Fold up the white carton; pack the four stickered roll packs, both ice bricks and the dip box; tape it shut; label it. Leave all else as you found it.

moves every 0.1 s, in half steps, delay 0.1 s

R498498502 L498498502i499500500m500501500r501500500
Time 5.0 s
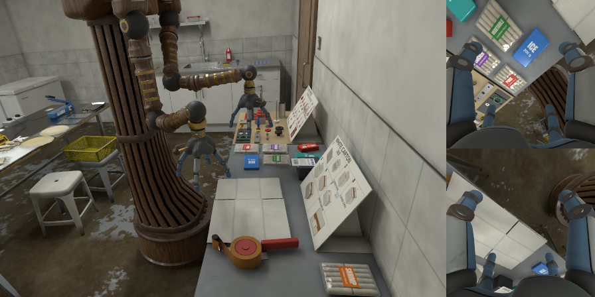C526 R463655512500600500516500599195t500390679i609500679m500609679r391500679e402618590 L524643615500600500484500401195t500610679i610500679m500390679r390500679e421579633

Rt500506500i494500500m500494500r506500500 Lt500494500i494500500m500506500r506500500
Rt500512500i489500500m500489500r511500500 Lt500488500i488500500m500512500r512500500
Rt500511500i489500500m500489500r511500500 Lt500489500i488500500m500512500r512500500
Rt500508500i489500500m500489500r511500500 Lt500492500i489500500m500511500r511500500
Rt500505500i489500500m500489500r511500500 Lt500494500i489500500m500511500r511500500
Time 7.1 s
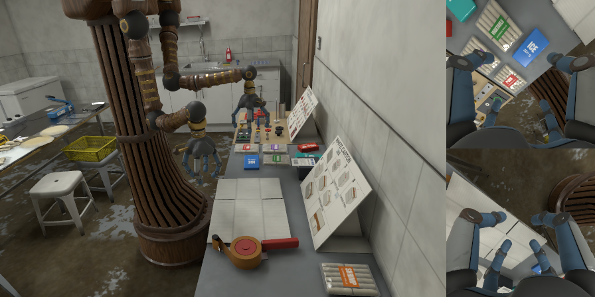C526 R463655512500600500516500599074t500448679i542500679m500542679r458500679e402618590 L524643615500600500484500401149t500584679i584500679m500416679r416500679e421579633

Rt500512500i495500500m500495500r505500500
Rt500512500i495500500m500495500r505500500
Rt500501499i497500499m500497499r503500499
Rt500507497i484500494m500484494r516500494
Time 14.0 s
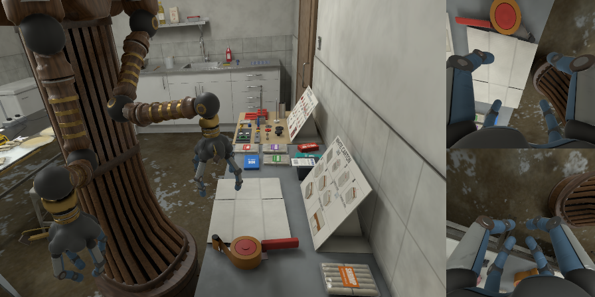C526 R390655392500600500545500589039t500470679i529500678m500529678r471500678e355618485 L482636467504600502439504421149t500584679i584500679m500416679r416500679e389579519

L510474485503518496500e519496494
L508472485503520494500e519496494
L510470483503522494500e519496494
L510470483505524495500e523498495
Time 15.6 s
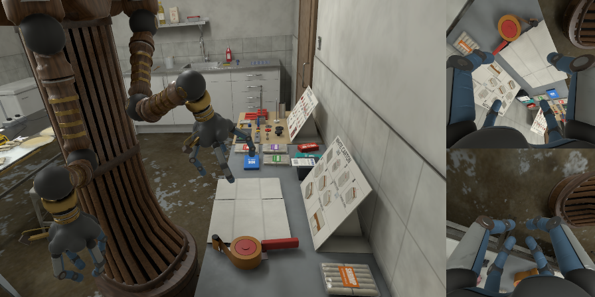C526 R390655392500600500545500589039t500470679i529500678m500529678r471500678e355618485 L491610452529594517405530496149t500584679i584500679m500416679r416500679e408578518

L504478497521532495500e530498502
L506484499523532493500e532500504
L514494500521534491500e531508510
L522508499519538490500e530516518
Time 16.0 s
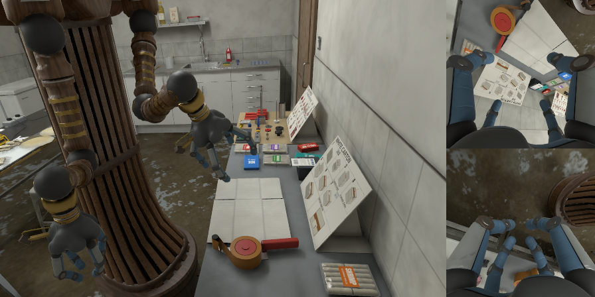C526 R390655392500600500545500589039t500470679i529500678m500529678r471500678e355618485 L493606451539589524409533525149t500584679i584500679m500416679r416500679e414579519

L533526494516544488500e530528532
L538544491512550485500e530540546
L532558488510554487500e525548554
L522566487509554489500e520550559
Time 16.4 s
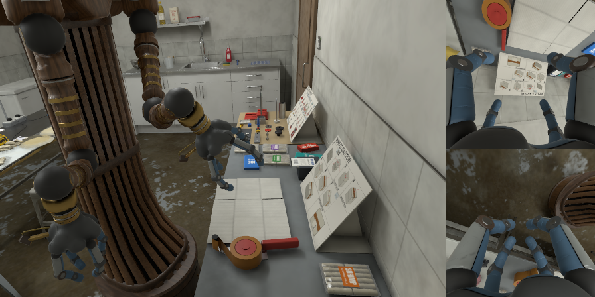C526 R390655392500600500545500589039t500470679i529500678m500529678r471500678e355617485 L501613449555582518428535560149t500584679i584500679m500416679r416500679e421585526

L510570485508554489500e516550563
L496576483507556491500e511548568
L482582486509558491500e509546570
L471582488509558493500e507544571
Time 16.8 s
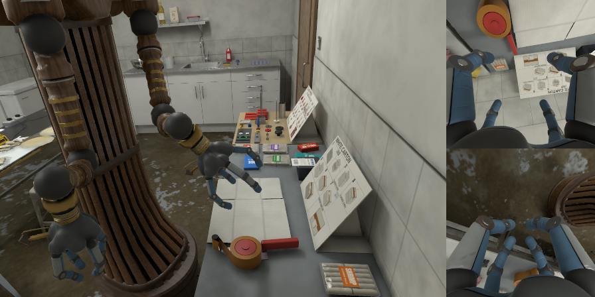C526 R390655392500600500545500589039t500470679i529500678m500529678r471500678e355618485 L503630444565576499462533586149t500584679i584500679m500416679r416500679e424596540

L465572489507554493500e505540569
L469548492503546492500e508530560
L478518495501536492500e512522548
L488500498499526492500e515514538
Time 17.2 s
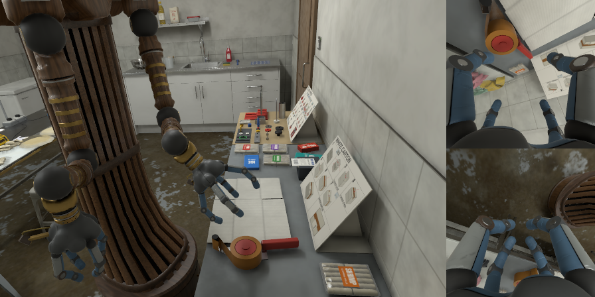C526 R390655392500600500545500589039t500470679i529500678m500529678r471500678e355618485 L496643441565573480499528596149t500584679i584500679m500416679r416500679e426605555

L490492499499522492500e516510532
L486490500499522492500e516510530
L482490502499522494500e514510532
L478494501501522494500e510510532
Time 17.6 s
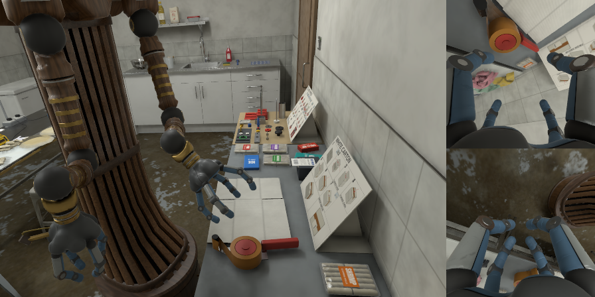C526 R390655392500600500545500589039t500470679i529500678m500529678r471500678e355618485 L494642440565569468518527595149t500584679i584500679m500416679r416500679e429608563

L472496500501522494500e508508529
L468494498501524494500e510508530
L465488491501526492500e513504524
L468476484504530486500e520498515
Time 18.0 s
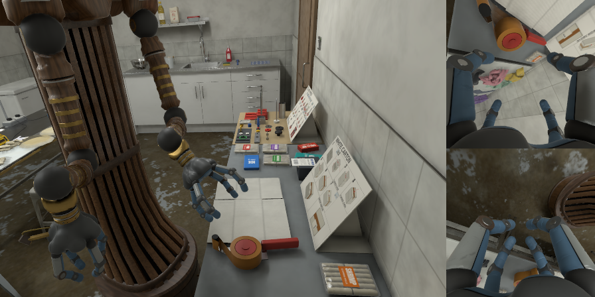C526 R390655392500600500545500589039t500470679i529500678m500529678r471500678e355618485 L487641438562566457536524590149t500584679i584500679m500416679r416500679e430610570

L474460470507534481500e534492504
L480452465511538475500e547484494
L486452466516540472500e555480493
L490456470516538470500e559478494
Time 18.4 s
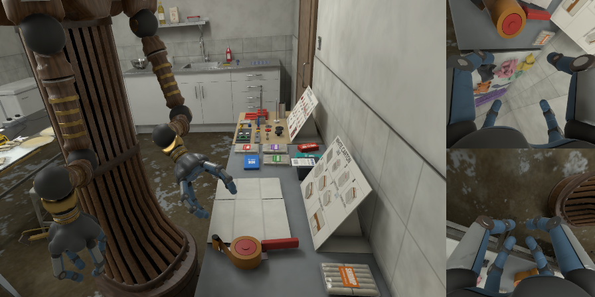C526 R390655392500600500545500589039t500470679i529500678m500529678r471500678e355618485 L481632431559560446562509578149t500584679i584500679m500416679r416500679e437609572

L489466478516538470500e559478500
L490474487518538468500e558476504
L491484495520536468500e558474508
L494496503522534469500e557474512
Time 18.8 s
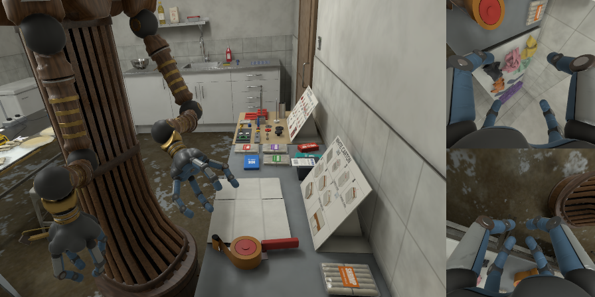C526 R390655392500600500545500589039t500470679i529500678m500529678r471500678e355618485 L479625426556554437581481556149t500584679i584500679m500416679r416500679e449604572

L500506512526534469500e561472514
L510512519528532473500e567466515
L523512525529528482500e567460513
L535510529530522488500e565458509
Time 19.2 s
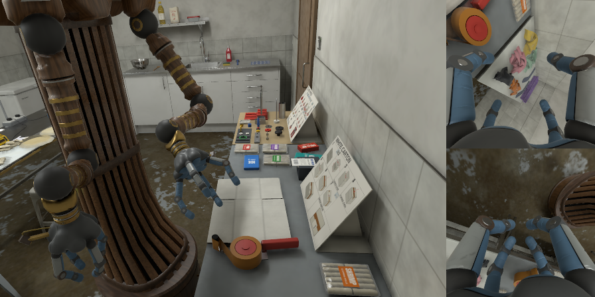C526 R390655392500600500545500589039t500470679i529500678m500529678r471500678e355618485 L480627428552555434584453528149t500584679i584500679m500416679r416500679e462598576

L540508531529516494500e564456504
L542504534529514498500e560452504
L541502538529514498500e556450503
L539500539529512498500e552452503
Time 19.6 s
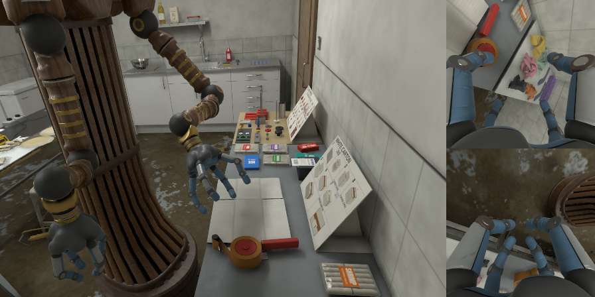C526 R390655392500600500545500589039t500470679i529500678m500529678r471500678e355618485 L489630435547565441583445505149t500584679i584500679m500416679r416500679e476589579

L537500541528512500500e550452503
L537498543528512502500e548450504
L534496545526512501500e546450506
L532496547526512501500e541452507
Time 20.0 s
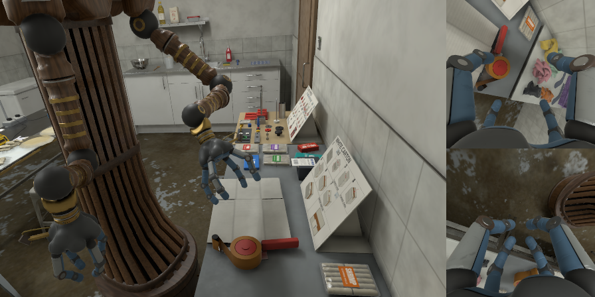C526 R390655392500600500545500589039t500470679i529500678m500529678r471500678e355618485 L497631445543576452582444485149t500584679i584500679m500416679r416500679e487579581

L530496548526512501500e537452507
L528494548524510501500e535452507
L526494550524510503500e533454508
L526492550524510505500e531456510
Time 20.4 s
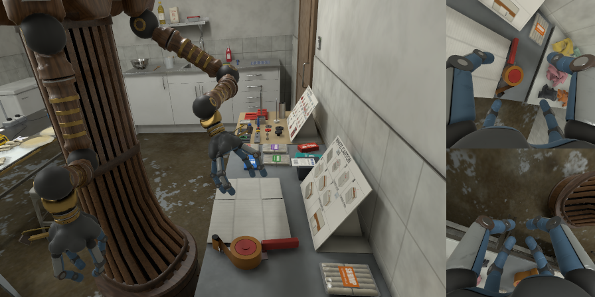C526 R390655392500600500545500589039t500470679i529500678m500529678r471500678e355617485 L504631456539584463580449468149t500584679i584500679m500416679r416500679e495568584

L524492550522510503500e527458510
L520492547522510503500e525458507
L520490547520508505500e523458507
L518490547520508505500e521462509
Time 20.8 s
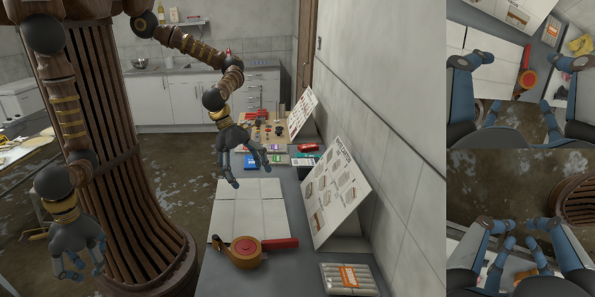C526 R390655392500600500545500589039t500470679i529500678m500529678r471500678e355618485 L509630467534590474578457454149t500584679i584500679m500416679r416500679e502559587

L516490546518508504500e519464509
L516488545518508504500e517466508
L515488542516508504500e515468508
L511490540515506506500e513470506
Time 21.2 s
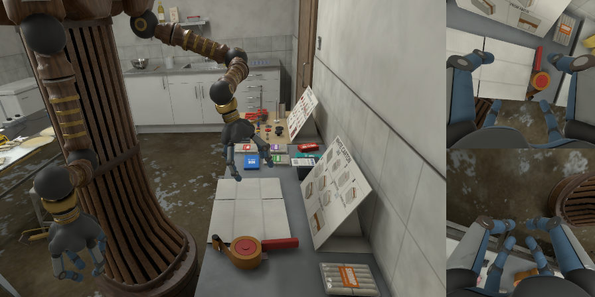C526 R390655392500600500545500589039t500470679i529500678m500529678r471500678e355617485 L512628477530594484575466443149t500584679i584500679m500416679r416500679e506551590

L509490538513506506500e513470506
L507490535512506504500e511474506
L508488533512504504500e509476505
L506490529512504504500e508478503
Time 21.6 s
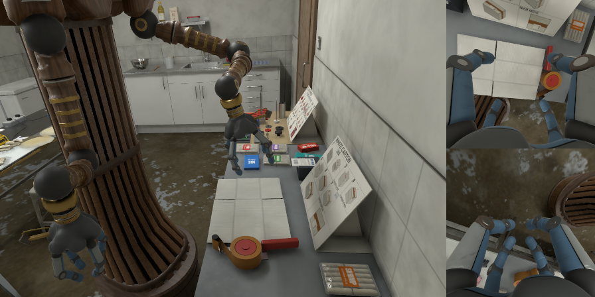C526 R390655392500600500545500589039t500470679i529500678m500529678r471500678e355618485 L514626485527596492573474437149t500584679i584500679m500416679r416500679e509545593

L507490527510504503500e506482503
L505492523508504503500e506484503
L503494521506504503500e506486503
L502494518506502503500e504488501
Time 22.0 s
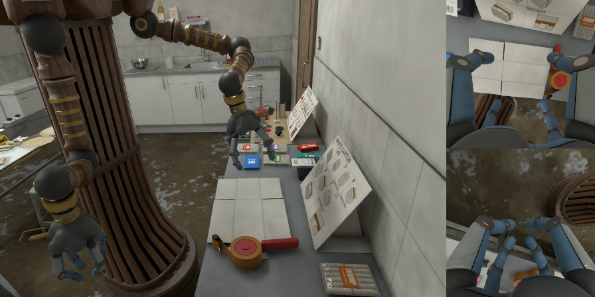C526 R390655392500600500545500589039t500470679i529500678m500529678r471500678e355617485 L516625491524597498572480433149t500584679i584500679m500416679r416500679e511540595

L502494514506502503500
L500496512
L499496510
L499496506502500500500
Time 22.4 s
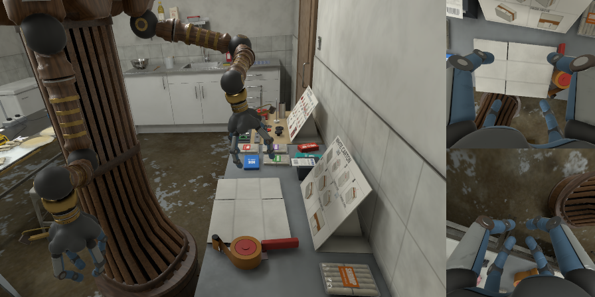C526 R390655392500600500545500589039t500470679i529500678m500529678r471500678e355618485 L516624493523597500571484432149t500584679i584500679m500416679r416500679e512538596

hold
hold
hold
R500498502
R502498502
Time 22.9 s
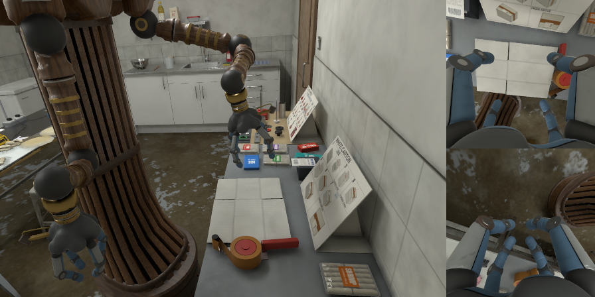C526 R390655392500600500545500589039t500470679i529500678m500529678r471500678e355618485 L516624494523597501571484431149t500584679i584500679m500416679r416500679e512538595

R506496501
R510496501
R514496502498502500500
R516496502
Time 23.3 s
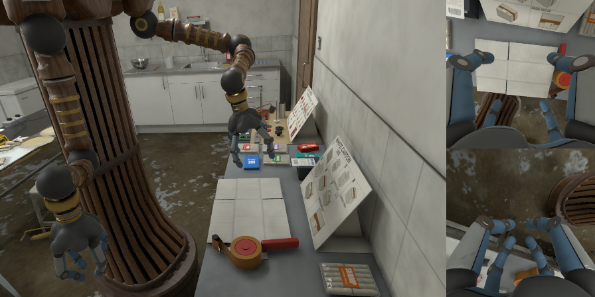C526 R392655392500600500545500589039t500470679i529500678m500529678r471500678e355617484 L516624494523597501571484431149t500584679i584500679m500416679r416500679e512538595

R518494502498502502500
R522492501498502502500
R526492501498502502500
R528494502498502500500
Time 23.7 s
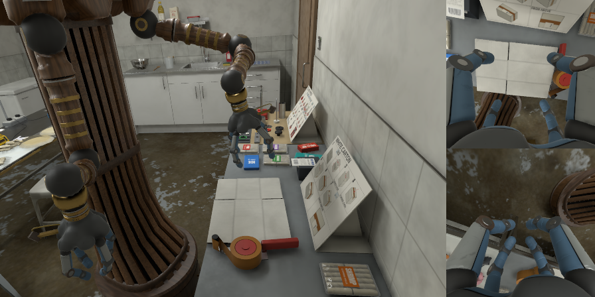C526 R397654392499600498547502588039t500470679i529500678m500529678r471500678e357617483 L516624494523597501571484431149t500584679i584500679m500416679r416500679e512538595

R532492502496504499500
R534490502496504501500
R536490503496504501500e508498485
R538490503496504501500
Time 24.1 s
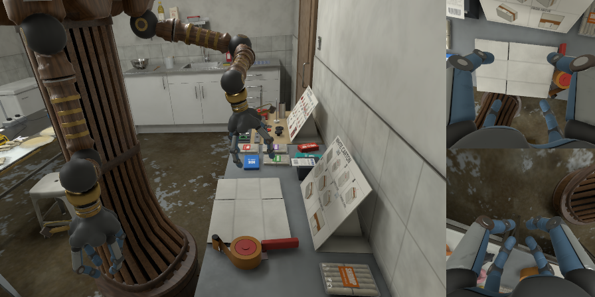C526 R404652392498600496549504587039t500470679i529500678m500529678r471500678e359617482 L516624494523597501571484431149t500584679i584500679m500416679r416500679e512538595

R540488501494504501500
R544486504494504501500
R544486506494504501500e513496481
R544486504494504501500e509496479
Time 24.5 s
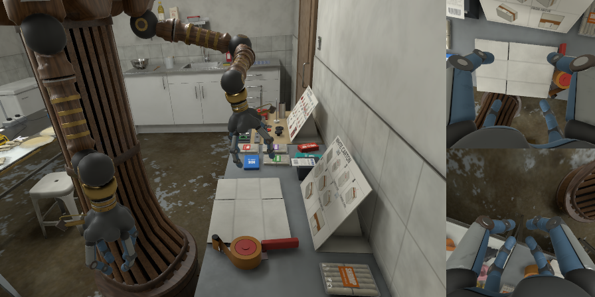C526 R413650392496600492552509585039t500470679i529500678m500529678r471500678e361617479 L516624494523597501571484431149t500584679i584500679m500416679r416500679e512538595

R542486503494504501500e511496481
R546484506492504501500e513494481
R545484508490506501500e513494481
R543486508490506503500e511496481
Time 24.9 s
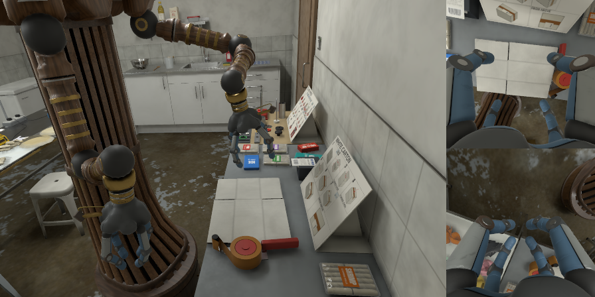C526 R424647393494599486554515583039t500470679i529500678m500529678r471500678e363616476 L516624494523597501571484431149t500584679i584500679m500416679r416500679e512538595

R543486510490506503500e511494479
R543486510490506501500e511494479
R543486512490506501500e509494479
R541486511488506500500e509494477
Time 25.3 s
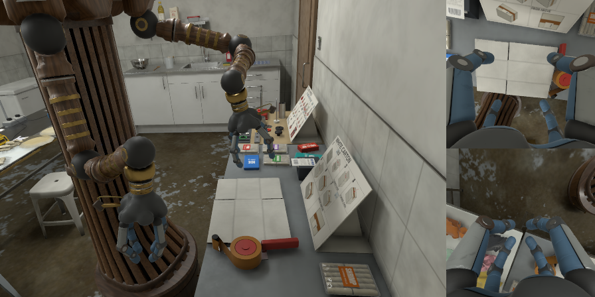C526 R433644394491597479558522578039t500470679i529500678m500529678r471500678e365615472 L516624494523597501571484431149t500584679i584500679m500416679r416500679e512538595

R539488511486506502500e507494477
R536490515486506502500e505494476
R534492515486506500500e505492476
R532492514486506500500e503492474
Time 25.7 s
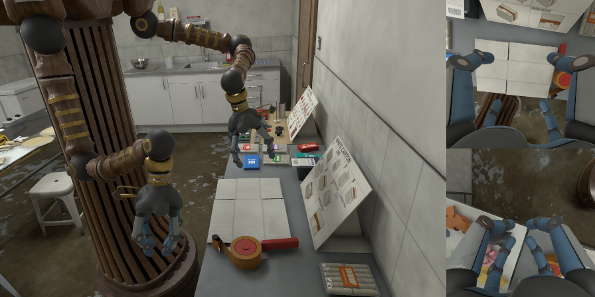C526 R442642396488594469562531572039t500470679i529500678m500529678r471500678e366614468 L516624494523597501571484431149t500584679i584500679m500416679r416500679e512538595

R530494518486504500500e501492474
R528496518484506500500e501492474
R528498520484504500500e501492474
R535496527484500498500e502490472
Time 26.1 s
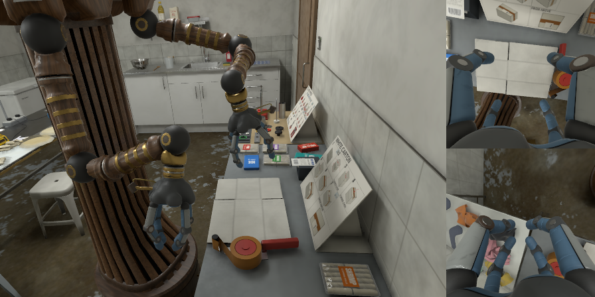C526 R449641399486590458565540565039t500470679i529500678m500529678r471500678e366612464 L516624494523597501571484431149t500584679i584500679m500416679r416500679e512538595

R550488535482492496500e506488467
R566480551485482494500e511486461
R578474569487474492500e516482458
R580474581487470490500e518480458
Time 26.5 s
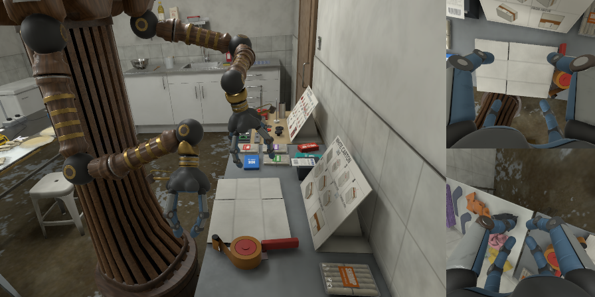C526 R462638408494584446560546565039t500470679i529500678m500529678r471500678e367610457 L516624494523597501571484431149t500584679i584500679m500416679r416500679e512538595

R575480592489466491500e520478458
R564488599491466493500e519478460
R552496600491466493500e519478460
R539504602493466495500e519478462
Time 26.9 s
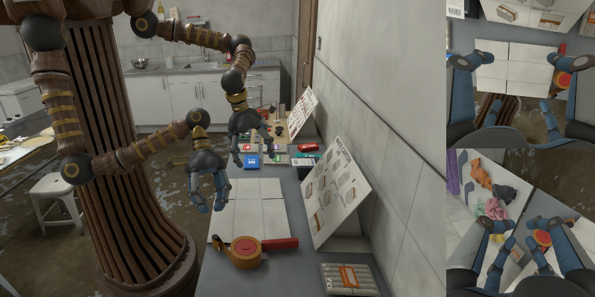C526 R479634429513578439546550574039t500470679i529500678m500529678r471500678e371606449 L516624494523597501571484431149t500584679i584500679m500416679r416500679e512538595

R525510602494466497500e519476464
R511516600496468497500e519474464
R499524597496468499500e519474464
R492526590498468502500e519472462
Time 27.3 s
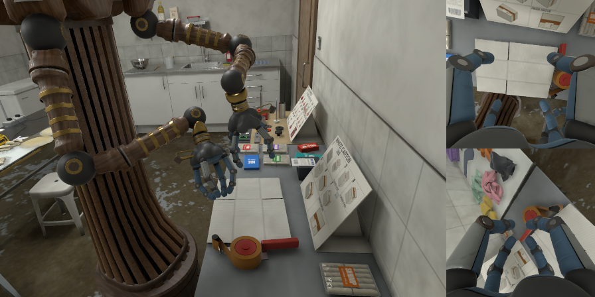C526 R484637451530574440528554580039t500470679i529500678m500529678r471500678e375601440 L516624494523597501571484431149t500584679i584500679m500416679r416500679e512538595

R490518575498468500500e518468458
R495504556500468498500e514462451
R499490536503470496500e511458447
R503480525503472494500e509454447
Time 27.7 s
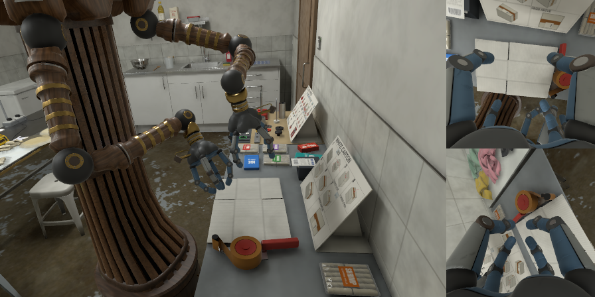C526 R483641466544572447508556583039t500471679i529500678m500529678r471500678e378594431 L516624494523597501571484431149t500584679i584500679m500416679r416500679e512538595

R504474519503474494500e507454448
R500472518503476494500e504454452
R496474518503476496500e502452454
R492478517504476499500e502452456
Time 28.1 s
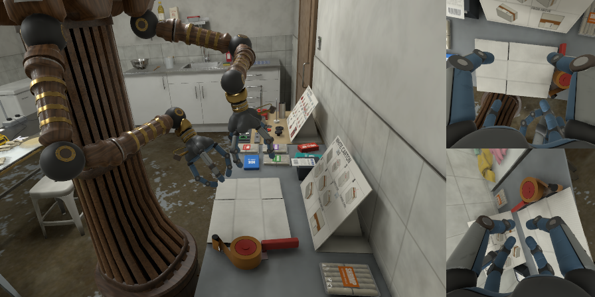C526 R484635471557570458495555584039t500470679i529500678m500529678r471500678e380584420 L516624494523597501571484431149t500584679i584500679m500416679r416500679e512538595

R488482517504478499500e501454458
R484484518502480498500e501454462
R482486518502480500500e501454464
R480488516504480503500e500454466
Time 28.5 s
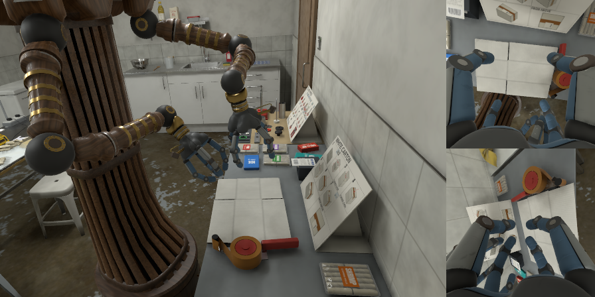C526 R481632475564570469481553583039t500470679i529500678m500529678r471500678e380573411 L516624494523597501571484431149t500584679i584500679m500416679r416500679e512538595

R476490515504482503500e500456468
R474490513504484503500e500456472
R472492512503486504500e499458474
R472492512501486504500e499462478
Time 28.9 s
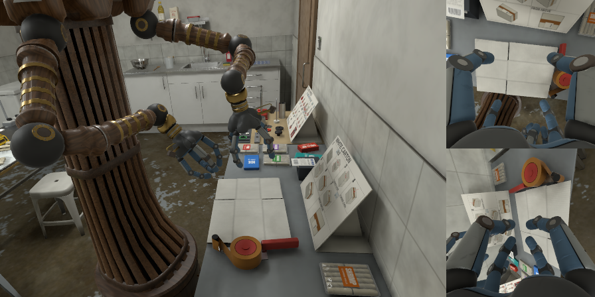C526 R476630478566572479470551580039t500470679i529500678m500529678r471500678e380564404 L516624494523597501571484431149t500584679i584500679m500416679r416500679e512538595

R472494512501486504500e499462480
R474496511503488504500e501462480
R474496511503490504500e500466482
R475496509501490504500e500470484
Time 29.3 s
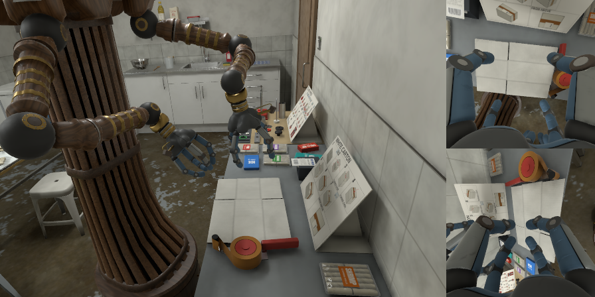C526 R470629480565574487460549578039t500470679i529500678m500529678r471500678e379556399 L516624494523597501571484431149t500584679i584500679m500416679r416500679e512538595

R475496507501492504500e500470486
R477498507502494502500e500472486
R481496508502494502500
R483498506501494504500
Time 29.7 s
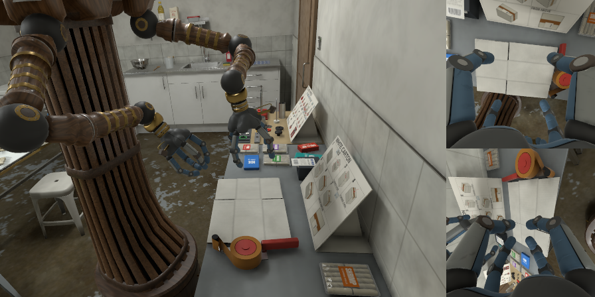C526 R465629482565576492455547576039t500470679i529500678m500529678r471500678e379550396 L516624494523597501571484431149t500584679i584500679m500416679r416500679e512538595

R483498504501494504500
R485498504502496502500
R489498505e503486494
R493498505500498500500e510486497
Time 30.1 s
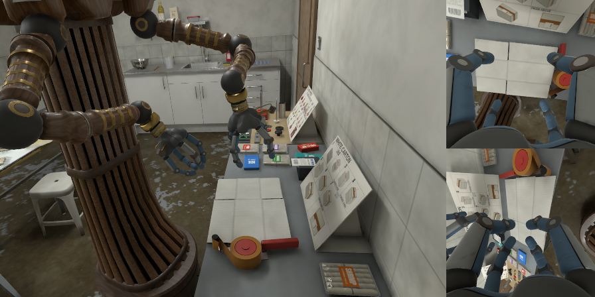C526 R462629482563577495451545575039t500470679i529500678m500529678r471500678e377547395 L516624494523597501571484431149t500584679i584500679m500416679r416500679e512538595

R496498503e504492497
Re500496498
hold
hold
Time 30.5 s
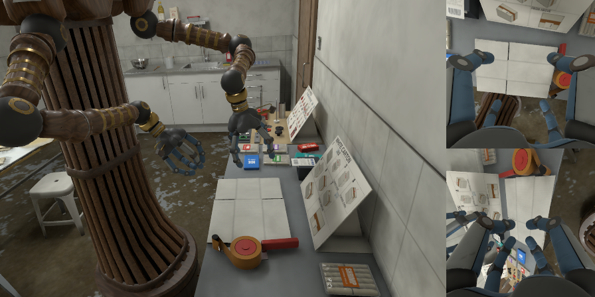C526 R461628482563577495451545575039t500470679i529500678m500529678r471500678e378545394 L516624494523597501571484431149t500584679i584500679m500416679r416500679e512538595

hold
hold
R500504502e502504500 L500504502e500506498
R500514502e502514500 L500514502e500516498
R497526504e502526498 L497526504e500528498
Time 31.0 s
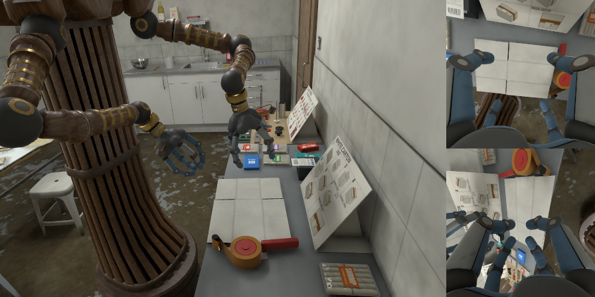C526 R462629482563577495451545575039t500470679i529500678m500529678r471500678e378546394 L516625494523597501571484431149t500584679i584500679m500416679r416500679e512538595

R498536502e502534498 L498536502e500538498
R500544502e502540500 L500544502e498544498
R500548502e500542502 L500548502e498546498
R497544504e500540500 L498542502e498542498
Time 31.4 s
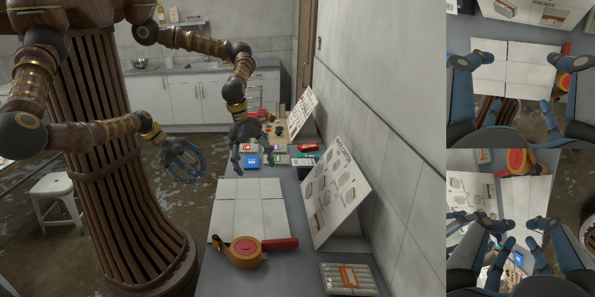C526 R462639482563577495451545575039t500470679i529500678m500529678r471500678e378553394 L516634494523597501571484431149t500584679i584500679m500416679r416500679e512546595

R498538502e500536500 L498538502e500540498
R498534502e502534498 L500534502e500538498
R498536502e502536498 L499536504e500540498
R500538502e502538500 L498538502e500542498
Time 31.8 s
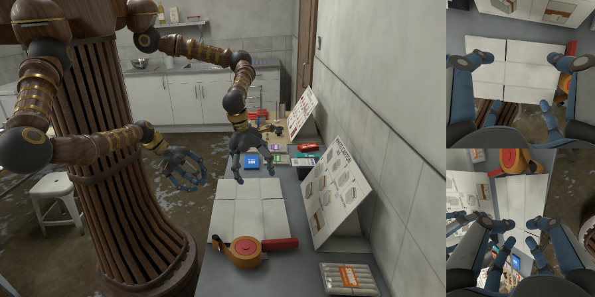C526 R461648482563577495451545575039t500470679i529500678m500529678r471500678e378562395 L516643494523597501571484431149t500584679i584500679m500416679r416500679e511555595

R500540502e502538500 L498540502e498542498
R500538502e502536500 L500536502e500540498
R498534502e502536498 L500534502e500538498
R498538502e502538498 L498538502e500542498
